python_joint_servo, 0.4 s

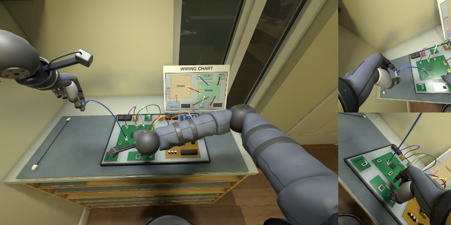R joints 73 12 -96 112 33 -82 91, 431 87 100, -2 7 -100, 96 26 0, 20, tips 15 22 124, 16 71 126, 6 43 74, -10 40 66, -21 39 59. L joints 115 60 -91 126 76 -93 79, 472 240 348, -1 0 -100, -96 -27 1, 8, tips 15 -31 124, 15 -64 126, 7 -44 66, -10 -42 58, -21 -41 53. Torso joints 793. Base. Camera 131 -9 626, 70 -8 -71, -11 -99 0
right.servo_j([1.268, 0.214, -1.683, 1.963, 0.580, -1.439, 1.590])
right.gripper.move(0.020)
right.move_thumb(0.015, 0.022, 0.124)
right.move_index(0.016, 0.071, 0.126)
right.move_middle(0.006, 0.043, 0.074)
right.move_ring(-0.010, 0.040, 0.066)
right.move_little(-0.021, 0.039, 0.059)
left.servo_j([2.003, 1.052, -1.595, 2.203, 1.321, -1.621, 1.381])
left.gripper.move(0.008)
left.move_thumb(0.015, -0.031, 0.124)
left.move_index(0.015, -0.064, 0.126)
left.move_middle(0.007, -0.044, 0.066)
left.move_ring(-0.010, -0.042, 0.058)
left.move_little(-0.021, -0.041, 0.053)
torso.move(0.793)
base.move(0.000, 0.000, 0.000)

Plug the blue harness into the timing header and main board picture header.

right.servo_j([1.264, 0.220, -1.668, 1.939, 0.585, -1.397, 1.574])
right.move_index(0.016, 0.071, 0.125)
left.servo_j([2.003, 1.052, -1.595, 2.203, 1.321, -1.620, 1.381])
left.gripper.move(0.000)
left.move_thumb(0.015, -0.038, 0.123)
left.move_index(0.016, -0.056, 0.124)
left.move_middle(0.006, -0.044, 0.066)
